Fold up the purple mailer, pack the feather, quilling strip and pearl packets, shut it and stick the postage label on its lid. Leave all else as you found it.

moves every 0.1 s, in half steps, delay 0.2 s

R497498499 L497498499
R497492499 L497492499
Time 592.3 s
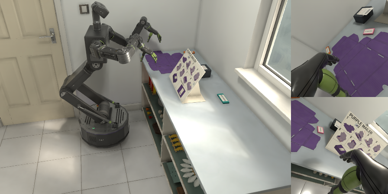C534 R507736731500600501600500501096t515488623i521606624m504606625r487607622l472604602e462692656 L522738841500600501400500498096t515512623i521394624m504394625r487393622l472396602e457752855

R498480501e500482500 L498478501e500482500
R498468501e501468502 L498468501e497468499
R498466501e500466500 L499466498e497468499
R497480499e500480500 L499480498e500480500
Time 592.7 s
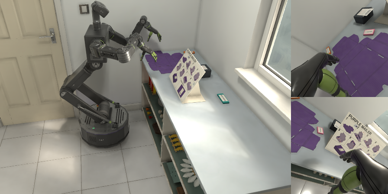C534 R507733731500600501600500502096t515488623i521606624m504606625r487607622l472604602e462690656 L522735841500600500400500498096t515512623i521394624m504394625r487393622l472396602e458750855

hold
hold
hold
hold
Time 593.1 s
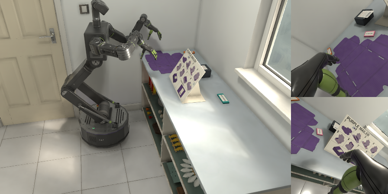C534 R507730731500600500600500502096t515488623i521606624m504606625r487607622l472604602e462685656 L522732841500600501400500498096t515512623i521394624m504394625r487393622l472396602e458745855

hold
Rm500499500
Ri498500500m500485500r500492501l500499501
Ri496500500m500453485r500462496l502480507
Ri495500500m501446465r502438471l505448498
Rm502460454r503448450l507439471
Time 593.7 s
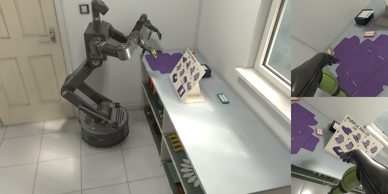C534 R507730731500600500600500502096t515488623i520606624m504595625r487600622l472603603e462685656 L522731841500600501400500498096t515512623i521394624m504394625r487393622l472396602e458745855

Ri498500500m502484466r503476452l505461452
Rl502488465
Rm501499495l500500484
Rl500501495
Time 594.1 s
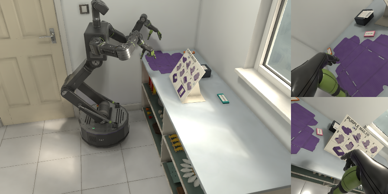C534 R507730731500600500600500501072t515488623i516605624m506544577r490540571l479538569e462685656 L522731841500600501400500498096t515512623i521394624m504394625r487393622l472396602e458745855

R495508521499502503500m500500499
R492526557500506509500
R487538582499510512500
R487542589500512513500
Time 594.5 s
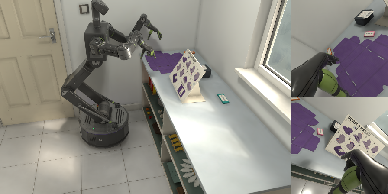C534 R506731734498600500600502500072t515488623i515606624m506544574r490540567l478539560e464685658 L522731841500600501400500498096t515512623i521394624m504394625r487393622l472396602e458745855

R485542590502512512500e553510590
R486540587502512512500
R486540587500510513500
R486540587500510513500
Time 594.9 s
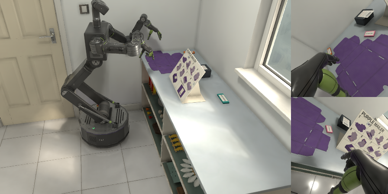C534 R503741754488599502599512492072t515488623i515606624m506544574r490540567l478539560e477687676 L522731841500600501400500498096t515512623i521394624m504394625r487393622l472396602e458745855

R488530566500508509500
R493514529
hold
hold
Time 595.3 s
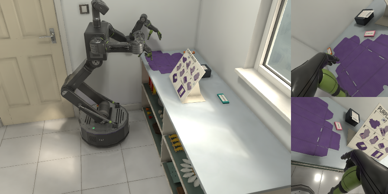C534 R501749770479598502597521485072t515488623i515606624m506544574r490540567l478539560e484692696 L522732841500600500400500498096t515512623i521394624m504394625r487393622l472396602e457745855

hold
hold
hold
R497496499 L497498499
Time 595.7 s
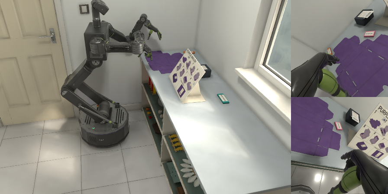C534 R501749770480598503597521485072t515488623i515606624m506544574r490540567l478539560e484693696 L522731841500600500400500498096t515512623i521394624m504394625r487393622l472396602e458745855

hold
hold
hold
B502498502
B507491508
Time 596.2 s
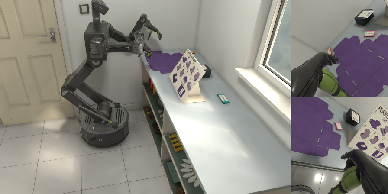C534 R501748770480598503597520485072t515488623i515606624m506544574r490540567l478539560e484692696 L522731841500600500400500498096t515512623i521394624m504394625r487393622l472396602e457745855

B514482516
B522474525
B528466532
B534459538
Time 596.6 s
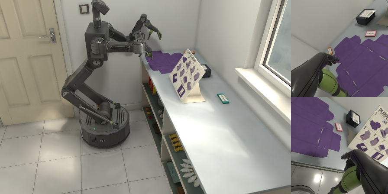C534 R503748770480598502597520488072t515488623i515606624m506544574r490540567l478539560e489693694 L522731841501600500400501495096t515512623i521394624m504394625r487393622l472396602e458745852

B538455543
B541453546
B542452547
B541452546
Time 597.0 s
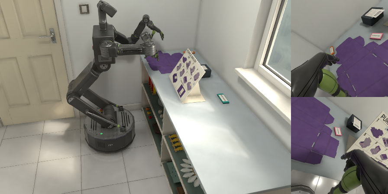C534 R518748765480598500598520499072t515488623i515606624m506544574r490540567l478539560e511693689 L529731838500600501401501484096t515512623i521394624m504394625r487393622l472396602e463745843

B538454543
B535458540
B530464535
B524471528
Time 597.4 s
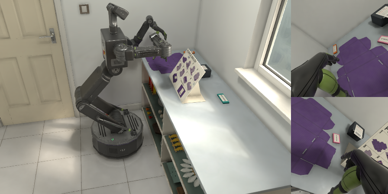C534 R536749762480598497597521513072t515488623i515606624m506544574r490540567l478539560e539693686 L536732836500600501404500471096t515512623i521394624m504394625r487393622l472396602e470745831

B518479519
B510488511
hold
hold
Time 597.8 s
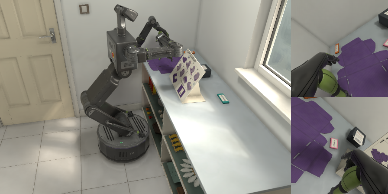C534 R547749761480598496596521521072t515488623i515606624m506544574r490540567l478539560e557692686 L541731835500600501407500462096t515512623i521394624m504394625r487393622l472396602e476745825

hold
hold
hold
hold
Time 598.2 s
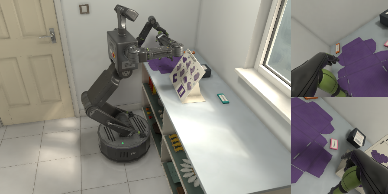C534 R547748762480598495595520522072t515488623i515606624m506544574r490540567l478539560e559692686 L540731835500600501408501462096t515512623i521394624m504394625r487393622l472396602e476745825

hold
hold
hold
hold
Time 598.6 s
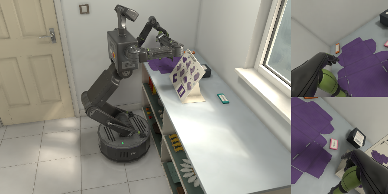C534 R548749761480598495595521522072t515488623i515606624m506544574r490540567l478539560e559693686 L541731835500600501408500462096t515512623i521394624m504394625r487393622l472396602e476745824

R532524542 L523504542503508510500e487462539
R562550585 L543516588506514520500e484432563
R572562604 L542544600504514520500e492450541
R571560603 L534570584504512516500
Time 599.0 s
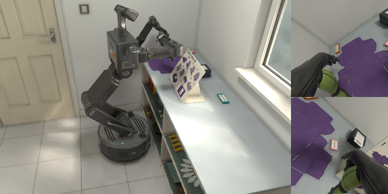C534 R550750765480598495595520522072t515488623i515606624m506544574r490540567l478539560e558694689 L543732838497600502407498464096t515512623i521394624m504394625r487393622l472396602e475742828

R564550590 L526578561504510512500
R555544577504498498500e456548578 L519580544505508509500
R544534560e456542569 L516588539505508509500
R523518531 L519606544505508509500
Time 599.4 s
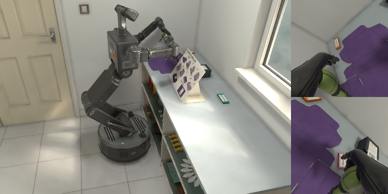C534 R566764787479598494595522521072t515488623i515606624m506544574r490540567l478539560e551702708 L551745858484599505405485473096t515512623i521394624m504394625r487393622l472396602e475735833

L519600540504506507500
L510556519504504503500
hold
L498498496502500499500
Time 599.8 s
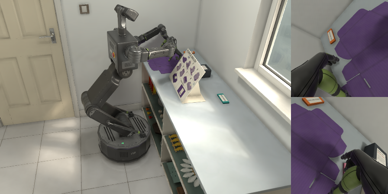C534 R572769796479598495595521522072t515488623i515606624m506544574r490540567l478539560e546708716 L555767867477597508405479477096t515512623i521394624m504394625r487393622l472396602e477736831

hold
hold
hold
L500494496
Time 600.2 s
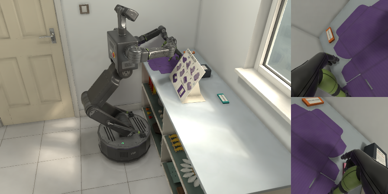C534 R572769795480598495595521522072t515488623i515606624m506544574r490540567l478539560e546708716 L555769868477597509405479478096t515512623i521394624m504394625r487393622l472396602e477737831

hold
hold
hold
R495524498 L495524498
R491548500500502500500 L489548501
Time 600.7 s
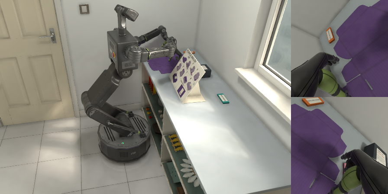C534 R572769796480598495595521523072t515488623i515606624m506544574r490540567l478539560e546708716 L555768868477597509405479478096t515512623i521394624m504394625r487393622l472396602e477737831

R492548498 L489550501
R495532498 L493534499
R496516497 L495516496
R498504496
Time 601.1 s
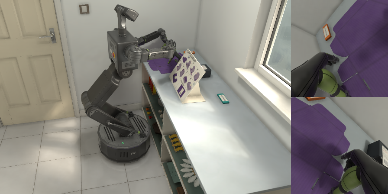C534 R571777796479598495595521522072t515488623i515606624m506544574r490540567l478539560e544712717 L554777868477597509405479478096t515512623i521394624m504394625r487393622l472396602e475740830

L498500496
hold
hold
hold
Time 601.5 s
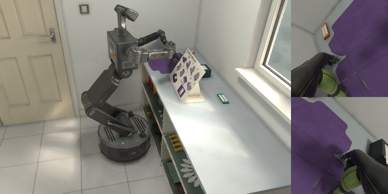C534 R571779796480598495595521522072t515488623i515606624m506544574r490540567l478539560e544714717 L554779868477597509405480478096t515512623i521394624m504394625r487393622l472396602e474741829

R499500498
R499504498 Lm501499500
R498504496
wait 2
R486500494 L487498493
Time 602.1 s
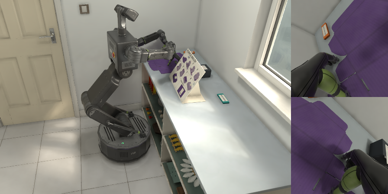C534 R571780796480598496595520522072t515488623i515606624m506544574r490540567l478539560e544714717 L554779868478597509405480478096t515512623i521394624m504394625r487393622l472396602e474741829

R472498490 L473498492m501500501
R461498487 L460498490
R454498486 L452498487
R449498486i500498501e503518489 L449498486
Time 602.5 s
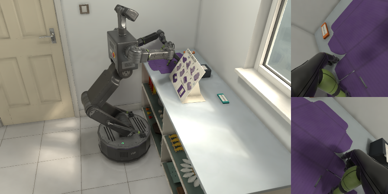C534 R568780795480598496596520522073t515488623i515607623m506544574r490540567l478539560e544714716 L551779868478597509405480478096t515512623i521394624m504392625r487393622l472396602e471742830

R449498486i500497501e500526491 L449498489m500502500
R450498488e498520492 L450498488m500502500
R455498488 L453498489499500503500m500502500
R470500491i501500500 L470498491m499500500
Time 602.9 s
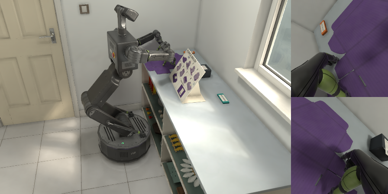C534 R558780793480598495596520521072t515488623i515606624m506544574r490540567l478539560e546717713 L541779865478597509405480478096t515512623i521393624m505393626r487393622l472396602e461747831

R491496496 L489494497
R504476500 L504474500i500502501
R512450501i500502499 L512452501
R512432501i500504499 L512432501i500501500
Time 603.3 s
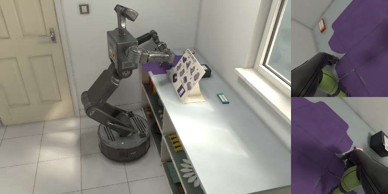C534 R552779791480598495596520521071t515488623i515603625m506544574r490540567l478539560e546719712 L535778864477597509405480478096t515512623i521393624m504394626r487393622l472396602e455748832

R508428498e509452504 L507426501i500499500
R504452498e506460503 L502450499
L501482497
hold
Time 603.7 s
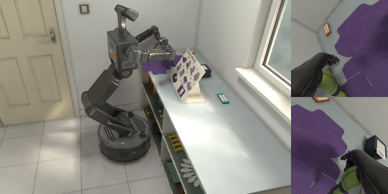C534 R554767792480598495595521522071t515488623i516603625m506544574r490540567l478539560e548711712 L537766864477597509405479478096t515512623i521395624m504394626r487393622l472396602e459743835

R499498498
B499500500
B491500504
L496496497 B477499512
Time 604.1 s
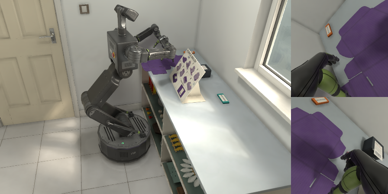C534 R554765792480598495595521522071t515488623i516604624m506544574r490540567l478539560e548709712 L537764865477597509405479478096t515512623i521394624m504394626r487393622l472396602e460742835

B463499520
B452498525
B447498527
B449498526
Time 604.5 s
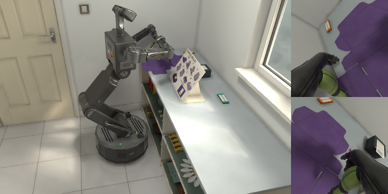C534 R544765792479598495594521525071t515488623i516604624m506544574r490540567l478539560e540709711 L525764864476597508406478475096t515512623i521394624m504394626r487393622l472396602e447742832

B457498522
B469499516
B485499509
hold
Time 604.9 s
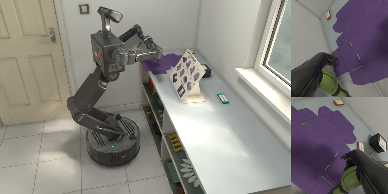C534 R517764789481598493592520532071t515488623i516604624m506544574r490540567l478539560e521709709 L492763859476597507408480467096t515512623i521394624m504394626r487393622l472396602e420742821

hold
hold
hold
hold
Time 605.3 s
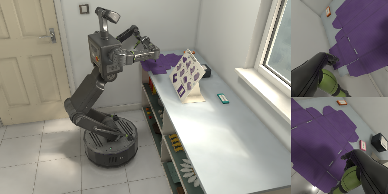C534 R513765789480598493592521533071t515488623i516604624m506544574r490540567l478539560e517709709 L488764858476597506408479466096t515512623i521394624m504394626r487393622l472396602e415742819

hold
hold
hold
hold
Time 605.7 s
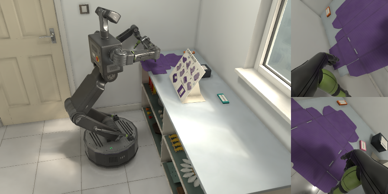C534 R513765788481598493592521534071t515488623i516604624m506544574r490540567l478539560e517709709 L487764858476597506408479466096t515512623i521394624m504394626r487393622l472396602e414742819

hold
Rm500500502
Ri502501500m499502516r500499506l501499501
Ri504501500m498516537r499505532l501498518
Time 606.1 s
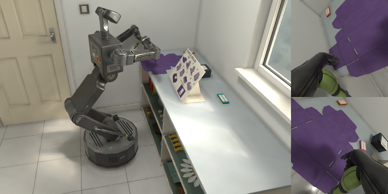C534 R513765788480598493592521533071t515488623i516604624m506544574r490540567l478539560e517709709 L487764858476597506408479466096t515512623i521394624m504394626r487393622l472396602e414742819

Ri505501500m498549545r496534552l498515542
Rm499557531r497561545l493551543
Rm500538511r499555520l491562522
Rm500519501r501529502l495542501
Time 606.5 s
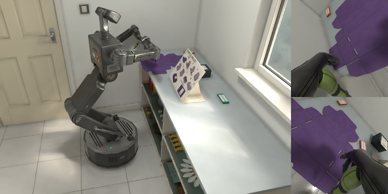C534 R513765788480598493592521534081t515488623i520605624m504562614r489546602l480538583e517709709 L487764858476597506408479466096t515512623i521394624m504394626r487393622l472396602e414742819

Rm500508500r500514498l500517494
Rr500508499l501509496
Rl501505498
Re496512502
